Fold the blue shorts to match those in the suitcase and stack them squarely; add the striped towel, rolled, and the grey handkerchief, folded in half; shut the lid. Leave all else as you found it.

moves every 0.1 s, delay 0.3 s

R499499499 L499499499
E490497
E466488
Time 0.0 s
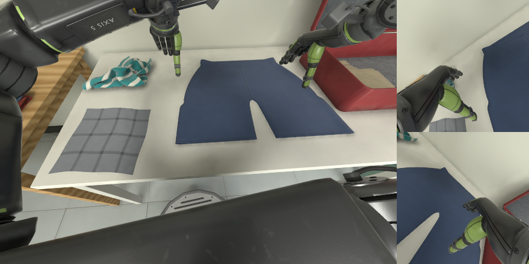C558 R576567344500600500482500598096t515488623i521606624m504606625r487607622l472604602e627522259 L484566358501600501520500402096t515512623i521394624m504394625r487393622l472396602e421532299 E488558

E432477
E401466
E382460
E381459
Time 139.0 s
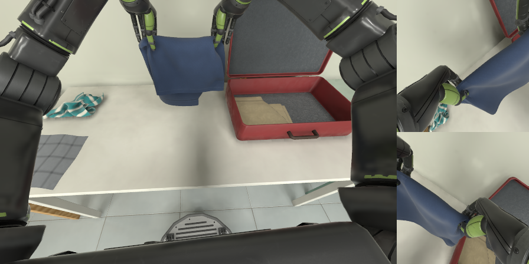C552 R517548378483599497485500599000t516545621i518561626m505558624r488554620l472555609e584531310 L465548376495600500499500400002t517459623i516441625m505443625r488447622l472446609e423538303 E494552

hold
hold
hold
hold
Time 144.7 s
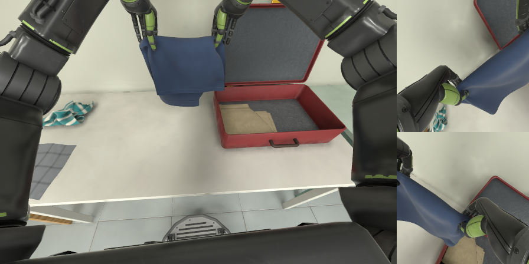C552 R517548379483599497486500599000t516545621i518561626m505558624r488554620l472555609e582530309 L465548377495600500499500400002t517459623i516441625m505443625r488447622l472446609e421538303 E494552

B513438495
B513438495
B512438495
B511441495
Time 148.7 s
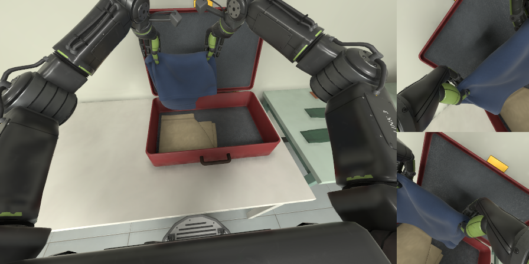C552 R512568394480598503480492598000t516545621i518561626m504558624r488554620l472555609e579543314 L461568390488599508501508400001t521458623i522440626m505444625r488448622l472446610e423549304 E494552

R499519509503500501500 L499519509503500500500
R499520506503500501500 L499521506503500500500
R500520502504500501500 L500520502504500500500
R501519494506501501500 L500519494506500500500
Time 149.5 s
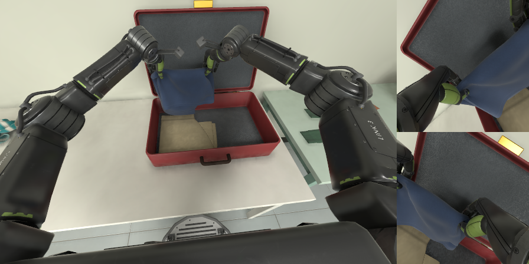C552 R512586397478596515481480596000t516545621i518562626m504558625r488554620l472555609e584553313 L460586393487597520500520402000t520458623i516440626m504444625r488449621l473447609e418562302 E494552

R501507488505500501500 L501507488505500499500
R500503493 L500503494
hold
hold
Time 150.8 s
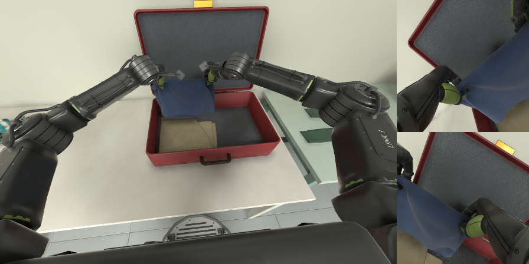C552 R513592391476594526481470593000t516545621i518562626m504558625r488554620l472555609e592557309 L461592386488594531500531405000t520457623i516440626m504444625r488449621l473447609e410568298 E494552

hold
R501502495503500501500 L500501495502500500500
R501506491505500501500 L500505491505500500500
R502510486507500501500 L501510486508499500500
R502512483510500502500 L502513483510499500500
R503514482511500503500 L502514482510500500500
R503513482511500503500 L502514482511500500500
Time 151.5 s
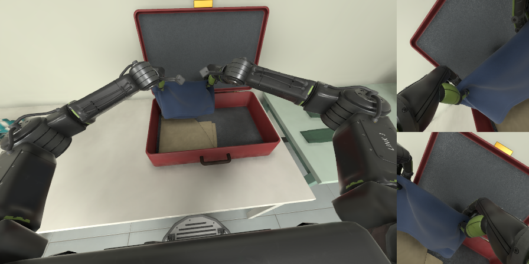C552 R513595388475591532482463591000t516545621i518562626m504558625r488554620l472555609e595561307 L461594383488592537501537407000t520457623i516440626m504444625r488449621l473447609e408572295 E494552

R502513483511500502500 L501513482511500500500
R501512483511500502500 L501513483511500500500e493515488
R502512484511500502500 L501512484511500500500
R502511485511500502500 L502511484511500500500
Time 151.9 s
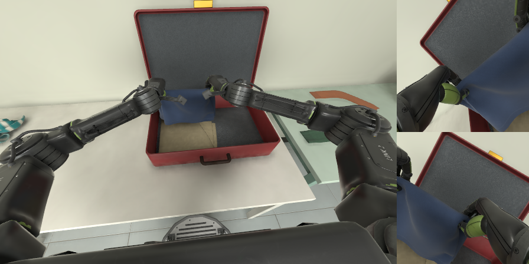C552 R514600382471585545483450585000t516545621i518562626m504558625r488554620l472555609e600569303 L462600377487586550501550413000t520457623i516440626m504444625r488449621l473447609e404578291 E494552

R501508487509500502500e504516490 L501509487509500500500
R501505491507500502500 L500505491507500500500
R500502495 L500502495
hold
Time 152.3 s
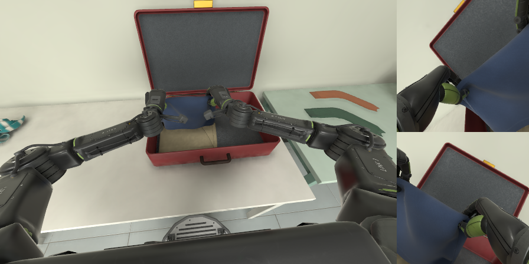C552 R514605376469575558485435575000t516545621i518562626m504558625r488554620l472555609e603581296 L462605371487576564500564424000t520457623i516440626m504444625r488449621l473447609e401586285 E494552

L500499499
hold
hold
hold
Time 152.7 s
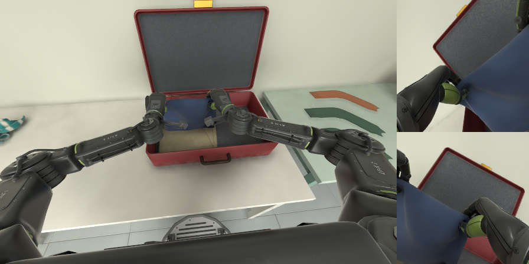C552 R514606375468573561485433573000t516546621i518562626m504558625r488554620l472555609e604582295 L463606370487574566500567426000t520457623i516440626m504444625r488449621l473447609e401587284 E494552

hold
hold
hold
hold
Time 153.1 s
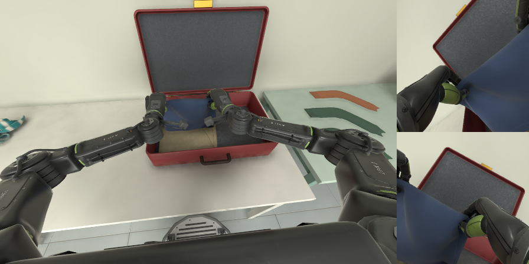C552 R514606375468573561485433573000t516546621i518562626m504558625r488554620l472555609e604582295 L463606370487574566500567425000t520457623i516440626m504444625r488449621l473447609e401587284 E494552

hold
hold
R500499502 L500498502
R500499506501500500500 L500498506501500500500
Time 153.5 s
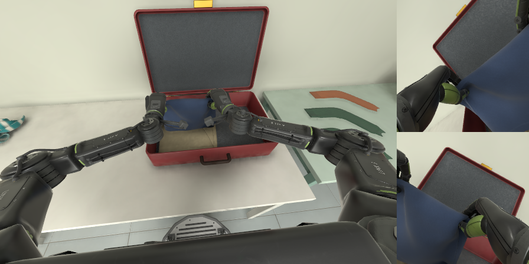C552 R514606375468573561485433573000t516546621i518562626m504558625r488554620l472555609e604582295 L463606370487574566500567425000t520457623i516440626m504444625r488449621l473447609e401587284 E494552

R499498510502500500500 L499498511502500500500
R498498513502500500500 L499498514503500500500
R498498515503500501500 L498499515503499500500
R499499513503500501500 L498499513503499500500e505498505
R500503507503500500500 L499502507504500499500
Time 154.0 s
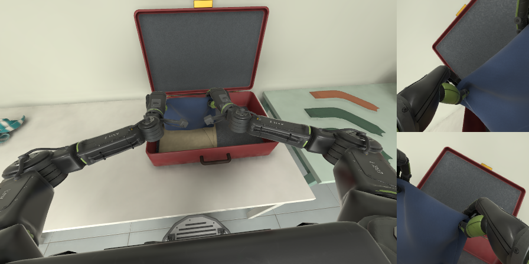C552 R514606378468572561485432572000t516546621i518562626m504558625r488554620l472555609e602583296 L462606373487573567500567426000t520457623i516440626m504444625r488449621l473447609e402587285 E494552

R500505500504500500500 L500505500504500499500
R500506492 L500507492
R501505486500501501500 L501505486500500500500
R502504484499501500500 L501504484m500509495
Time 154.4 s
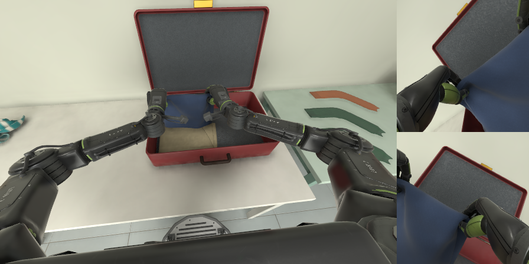C552 R514607384468570564486429569000t516546621i518562626m504558625r488554620l472555609e600584297 L462606379487570570501571429000t520457623i516440626m504444625r488449621l473447609e404588286 E494552

R502504483499500500500e506499496 L501503484499500500500
R502504484498500500500 L501504484498500500500
R501504484497500499500 L501504484497500500500
R501505484497500499500 L501505484497500500500
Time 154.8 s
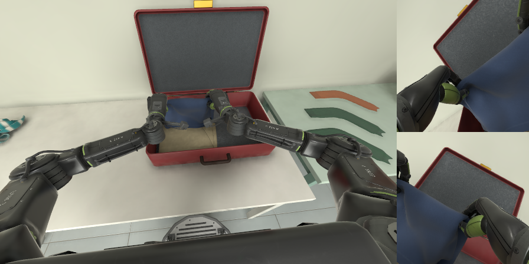C552 R514610379468569565486429569000t516546621i518562626m504558625r488554620l472555609e602587294 L462610374487570571501571430000t520457623i516440626m504444625r488449621l473447609e402591283 E494552

R502505484497500499500 L501505484497500500500e497500497
R502505484496500499500 L502506484496500500500e497499498
R501505485496500499500 L501505485497500500500
R501505488 L501505488497500500500
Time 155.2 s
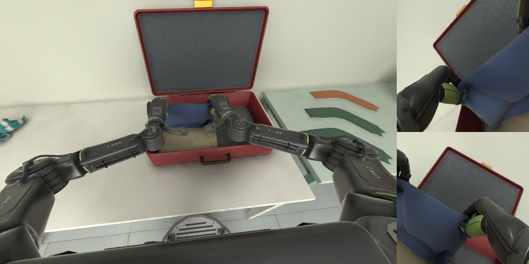C552 R515612373468571563486431571000t516546621i518562626m504558625r488554620l472555609e604587293 L463612368487572568501569427000t520457623i516440626m503444625r488449621l473447609e401592281 E494552

R500503492498500500500 L500503491
R500501495 L500501495499499500500
hold
hold
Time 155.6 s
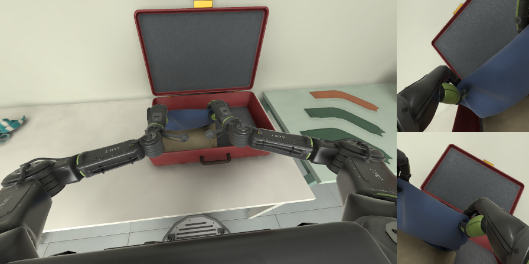C552 R515615366469575559485435575000t516545621i518562626m504558625r488554620l472555609e606587291 L464615362488576564501565424000t520457623i516440626m503444625r488449621l473447609e400592280 E494552

hold
hold
hold
hold
